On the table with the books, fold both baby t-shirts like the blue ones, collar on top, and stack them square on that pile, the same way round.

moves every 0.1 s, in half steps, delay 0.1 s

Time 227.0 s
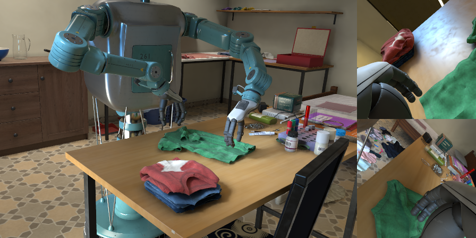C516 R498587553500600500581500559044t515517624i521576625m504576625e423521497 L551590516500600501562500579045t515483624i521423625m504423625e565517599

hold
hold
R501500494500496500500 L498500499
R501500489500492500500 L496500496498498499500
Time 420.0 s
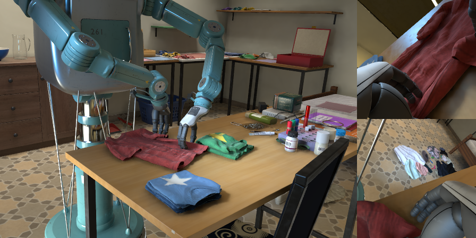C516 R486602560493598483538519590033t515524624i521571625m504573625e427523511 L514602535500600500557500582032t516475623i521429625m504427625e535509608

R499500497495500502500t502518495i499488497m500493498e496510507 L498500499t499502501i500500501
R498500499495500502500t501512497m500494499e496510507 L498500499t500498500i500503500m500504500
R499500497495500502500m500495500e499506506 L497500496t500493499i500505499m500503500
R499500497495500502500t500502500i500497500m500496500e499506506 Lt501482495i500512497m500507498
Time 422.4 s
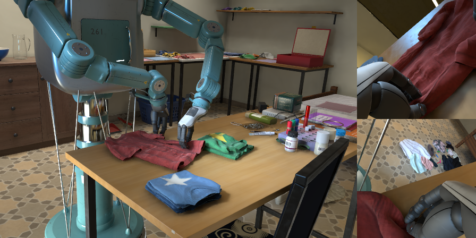C516 R485603556490597476538526589000t516546621i524554624m504553623e423529513 L512602532500600500557500582000t516455621i520443625m505447623e535510606

hold
Rt503521490m501493497
R498498499i496483492 L500498500
R499492497503502499500t503521489i496482492 L499494497
R496484494505504498500 L500490496
R495476493508506497500t501521489 L500484496
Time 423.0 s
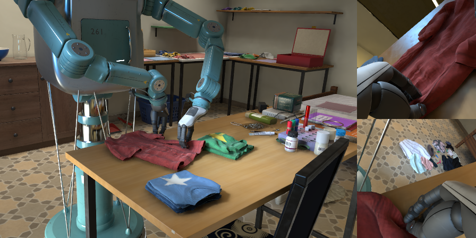C516 R484602556490597477538525589000t517547621i527554624m505553624e423529512 L512602532500600500557500582000t516455621i520443625m504447623e535509606

R491470491508508497500m500493497 L501482494
R491466491509508496500i491486494 L502480492
R491468491509510496500t502522489 L500480491
R492470489509510496500i494484492m501493496 L500482491
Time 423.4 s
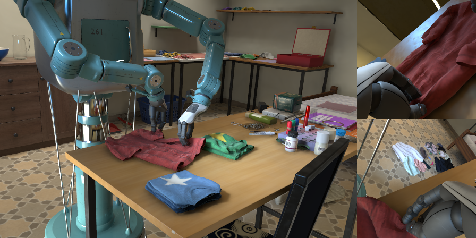C516 R483595555492598484544518588000t515547621i523553625m504553624e417528505 L512598531500600500557500582000t516455621i520443625m504447623e536506605

R492476489508508497500t504522489i499481491m501491495 L502488492
R495482488506508496500 L504490488
R498484486506510496500 L504492487500502500500
R498486481506510496500 L505492485
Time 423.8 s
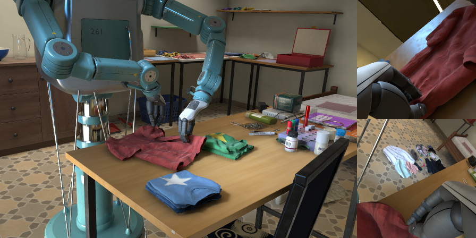C516 R482591553494599489550512586000t513547621i520554625m504555626e414528502 L513595529500600500557500582000t516455621i520443625m504447623e536505604

R500486478506510496500 L506492483500502500500
R503486477506510496500 L510492480500504500500
R504488475506510496500 L510492480
R505488476506510496500 L510494480500504500500
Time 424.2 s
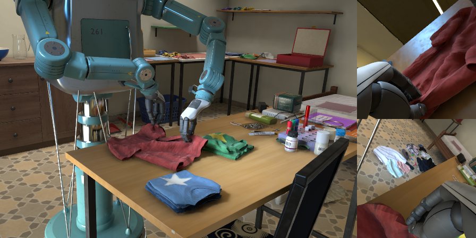C516 R482587548496600495557507582000t514547622i521553625m504555625e409527498 L515593525500600500559500581000t516455621i520443625m504447623e535506602

R506490474504510496500 L510494480500504500500
R505492476504510497500 L509496482500504500500
R504492478504510497500 L507496486500504500500
R505492480504508497500 L506496487
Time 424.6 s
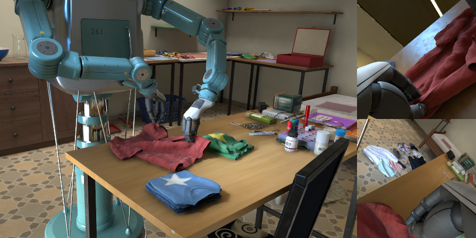C516 R483585543498600498562503578000t514547622i521553625m504555625e406527496 L516592521500600500561500579000t516455621i520443625m504447623e533507599

R505496485 L505496489500502500500
R504498488501504498500 L504498491
R503498495 Le499496493
hold
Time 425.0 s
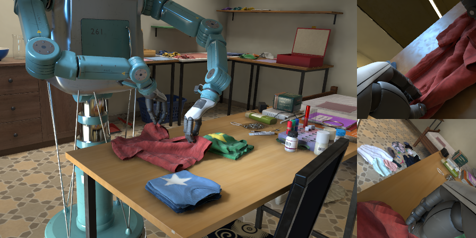C516 R484584540500600500566500575000t514547622i521553625m504555625e404527495 L517592519499600500562500578000t516455621i520443625m504447623e532508597

hold
hold
hold
R501502503 L501502503500502500500
R501502507502502501500 L502502505
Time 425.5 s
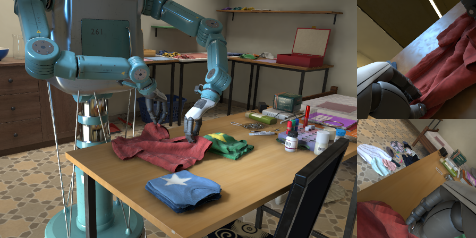C516 R484584540500600500566500575000t514547622i521553625m504555625e405527495 L517592519500600500563500578000t516455621i520443625m504447623e532507597

R501504512502504501500 L502504510500502500500
R502506514500504500500 L500506513
R504508520500504500500 L499508515500504500500
R504506520500506500500 L501508516500506500500
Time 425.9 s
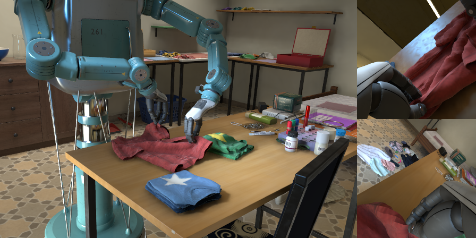C516 R484585543500600500567500574000t514547622i521553625m504555625e405528496 L518593521500600500564500577000t516455621i520443625m504447623e533508599

R504506520500506500500 L501506516
R503506517501504498500 L502506514500504500500
R503506513501504498500e505500503 L501506512
R503504508e504498500 L501504507
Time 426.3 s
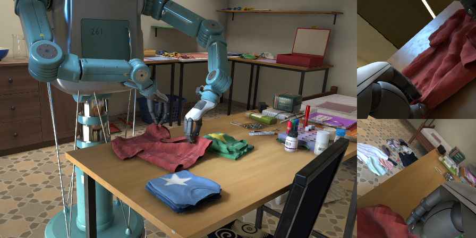C516 R485587547500600501570499571000t514547622i521553625m504555625e406530498 L518594524500600500566500575000t516455621i520443625m504446623e533509601

hold
R499500502 L499500502
hold
hold
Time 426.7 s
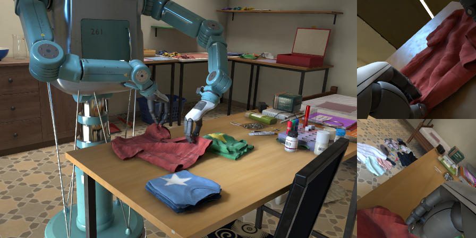C516 R485587547500600501571499571000t514547622i521553625m504555625e406529498 L518594525500600500566500575000t516455621i520443625m504446623e533509601

hold
R498500499500502500500 L499500497501502498500
R496502496501504498500 L496500496
R493502492504504496500 L493500492504504496500
R490502488505506494500 L492500489507504495500
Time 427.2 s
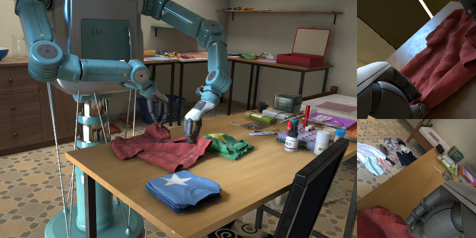C516 R485587547501600501572498570000t514547622i521553625m504555625e404530497 L517594525501600501567499574000t516455621i520443625m504446623e533508600

R487504485506508492500 L489500486507504495500
R486506484508510493500 L487500485508506493500
R484506483509510491500 L486500484509506491500
R484506483507510490500 L484500483509506491500
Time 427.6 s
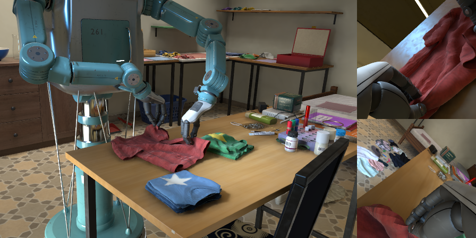C516 R482588544507600506576491565000t514547622i521553625m504555625e396532496 L515594522506600506570491571000t516455621i520443625m504446623e531507593

R484506483507510490500 L486500484509506491500
R484506483506508492500 L487500485507506490500e484486465
R486510484506508492500 L487502485507506490500e482486464
R486512484507510490500 L486504484509506491500
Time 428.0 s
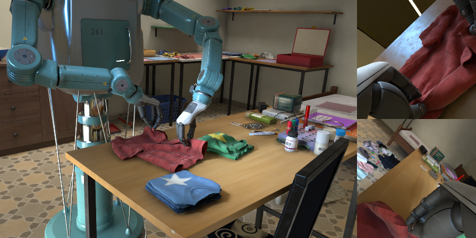C516 R479589541514598510579483559000t514547622i521553625m504555625e388533495 L513594519513598512572482567000t516455621i520443625m504446623e527504586

R486516484507510490500 L486508484509506491500
R485516481507510490500 L485510481510506489500
R485520481507510490500 L485512481510506489500
R485520481507510490500 L484514483508506488500
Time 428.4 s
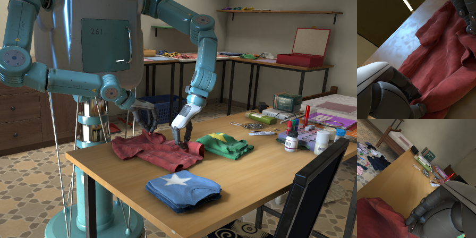C516 R476592537522597514581474552000t514547622i521553625m504555625e381534495 L510596515520596518573473562000t516455621i520443625m504446623e521505578

R487520485506508492500 L485512486508504488500
R488516487504506493500 L488510487507504490500
R491512491503506495500 L492508489505504494500t503479490
R495508493503504495500 L494506495
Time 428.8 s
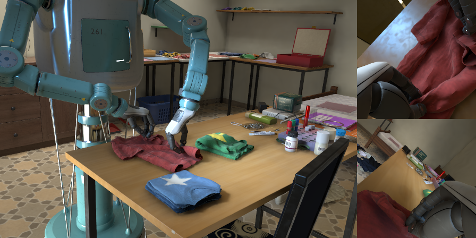C516 R474596534528595516582467547000t514547622i521553625m504555625e377534495 L508598512528593523573464558000t516455621i520443625m504446623e514506572

L496504498501502498500
hold
Lm500507497
hold
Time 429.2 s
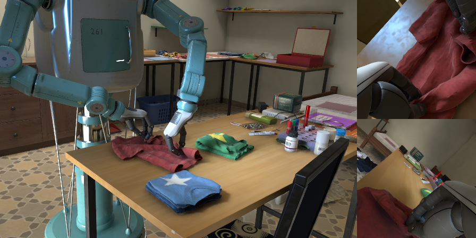C516 R474597533530594517582465546000t514547622i521553625m504555625e376534495 L507599512529593523573463557000t516454621i520443625m504446624e514507572

R500500500
Lt503479489i499521491
hold
hold
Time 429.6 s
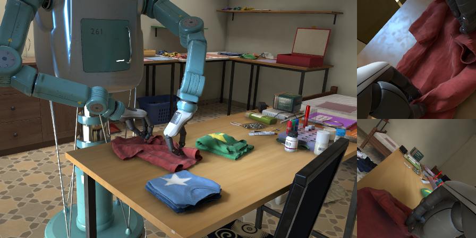C516 R474597533530594517582466546000t514547622i521553625m504555625e376534495 L507599512529593523573463557000t517454621i523443625m504447624e514507572

Lt502478489
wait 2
Lm501507497
hold
R497502496500502500500
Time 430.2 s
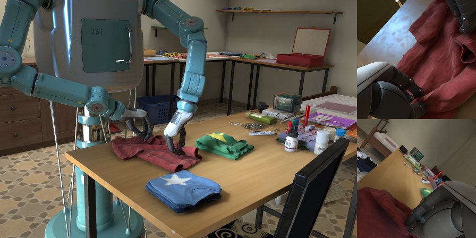C516 R474597533530594517582466546000t514547622i521553625m504555625e376534495 L507599512529593523573463557000t517454621i525444625m505447624e514507572

R495504493 L500502500499498502500
R494504490500504500500
R492506489500504500500 L500504500498500504500
R490504488500504500500 L500502500496500503500
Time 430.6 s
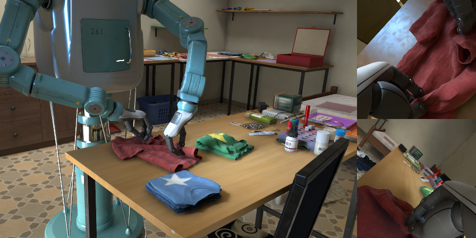C516 R472597532530594516583466544000t514547622i521553625m504555625e375534495 L507600512528593522573464558000t517454621i525444625m505447624e514507572

R492504489 L502502501496500503500
R496502491499502502500 L503500499496500503500
R495500493498502504500t505521489i498483492 L500500500497500505500t502479490
R496498496497500505500t504512495i499489495m500493497 L498500499497500505500t500488494i495514494m500503498
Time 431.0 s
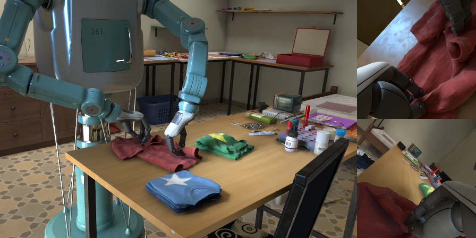C516 R471598530529594515584467543000t514547622i523553625m504555625e373534495 L507600512525595520574468559000t517454622i525444625m505447624e515508574

R497498496496500507500t502497500i498499499m500500499 L498500499496500504500t499503500i497504498m499497500
R500498496495500511500t500487502i498508500m500506500 L497498496496500504500t498512503i498496500m499493502
R499500497494500513500t501487503i498506501m501504500 L497498496495500506500t499513503i498496500m500493502
R500498496494500513500t502483502i499510500m501508500 L497498496495500506500t500516503i498491500m500491501
